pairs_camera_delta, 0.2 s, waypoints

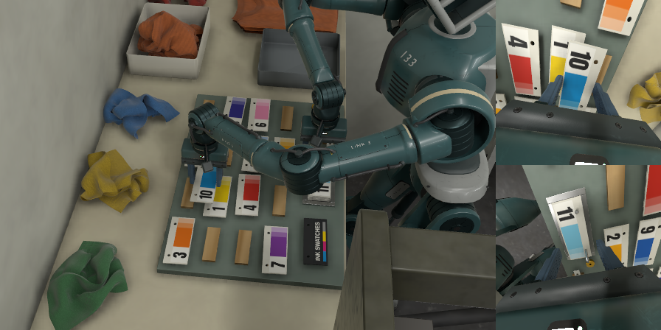R 186 -22 1729, -1 69 73, -100 -8 6, 66. L -108 38 1707, -3 70 71, -99 -11 6, 57. Base. Camera 1334, 2 -69 -72

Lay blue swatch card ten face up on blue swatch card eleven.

R: position x=-15 y=-37 z=+25 rotation rx=+0.0 ry=+0.1 rz=+0.1 | L: position x=+52 y=-14 z=-4 rotation rx=+0.2 ry=+0.0 rz=-0.6 grip=-5 | base forward=+0 left=+0 turn_left=+0.0
